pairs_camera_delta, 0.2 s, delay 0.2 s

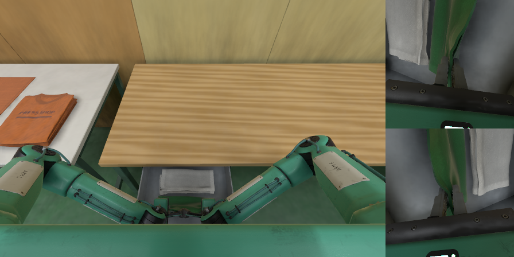R 48 344 718, -10 27 96, 0 -96 27, 12. L -108 344 720, 10 27 96, -1 96 -27, 7. Base. Head 0 52. Camera 1487, 0 -61 -79

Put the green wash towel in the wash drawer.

R: position x=+0 y=+14 z=-2 rotation rx=-3.3 ry=+0.0 rz=+0.0 grip=-5 | L: position x=-1 y=+15 z=-1 rotation rx=-3.4 ry=+0.0 rz=+0.0 grip=-1 | base forward=+0 left=+0 turn_left=+0.0 | head pan=-0.1 tilt=+0.0
